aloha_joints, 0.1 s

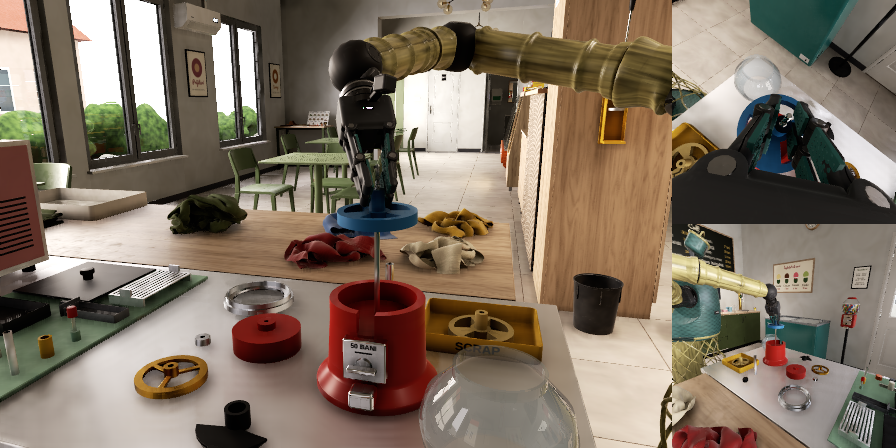R joints 113 56 65 110 -47 -48 -51, 711 -136 303, 5 69 -72, 100 -8 -1, 20. Torso joints 684. Base. Camera 903 513 415, -19 -95 -24, -98 20 -2
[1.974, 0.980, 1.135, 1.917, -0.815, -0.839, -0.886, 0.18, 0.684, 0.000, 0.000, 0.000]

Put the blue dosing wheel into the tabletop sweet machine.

[1.970, 0.980, 1.131, 1.919, -0.818, -0.832, -0.887, 0.09, 0.684, 0.000, 0.000, 0.000]
